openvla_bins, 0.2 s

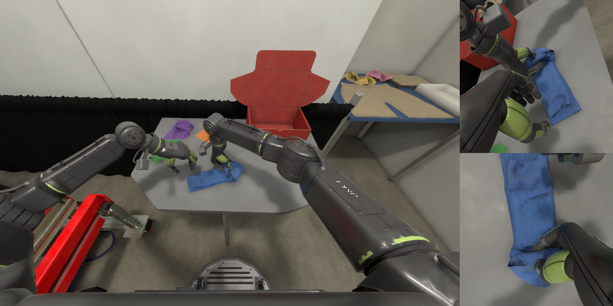R 0 73 663, 64 69 33, -64 25 72, 0, tips 10 51 119, 22 58 125, 4 62 127, -13 54 122, -28 55 110. L -176 61 592, 0 67 74, -93 27 -25, 40, tips 15 -19 124, 21 -75 125, 4 -74 125, -13 -75 122, -28 -77 109. Base. Head 0 48. Camera 1361, 0 -67 -74

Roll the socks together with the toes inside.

132 127 125 129 130 133 0 128 128 128 128 128 128 128 128 128 128 128 128 128 128 128 128 128 128 128 128 128 107 128 128 128 128 128 128 128 128 128 128 128 128 128 128 128 128 128 128 128 128
